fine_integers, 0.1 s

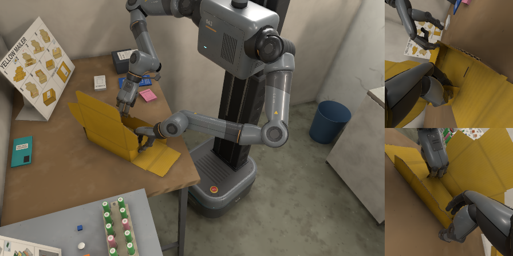R 474 -174 882, 7 -20 -98, 89 46 -3, 50, tips 17 13 124, 26 79 125, 6 80 125, -13 40 67. L 543 3 832, 52 -2 -86, -14 98 -11, 0, tips 15 -41 122, 24 -54 125, 6 -54 124, -13 -53 121. Base. Camera 908 673 1743, -48 -49 -72, -75 66 5
47416,-17439,88213,15392,25399,-1960,5009,1668,1291,12366,2647,7914,12500,560,7988,12482,-1308,3993,6667,54281,278,83154,-2206,25900,-890,0,1482,-4102,12169,2412,-5430,12495,560,-5406,12368,-1316,-5347,12053,0,0,0

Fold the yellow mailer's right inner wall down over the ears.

50447,-14954,90250,15773,25908,-1320,4925,1676,1284,12370,2649,7931,12500,560,7964,12481,-1327,3992,6678,54288,638,81838,-2246,26081,-737,0,1998,-6557,10994,2309,-3590,11677,560,-4621,11984,-1310,-4986,11943,3,0,3
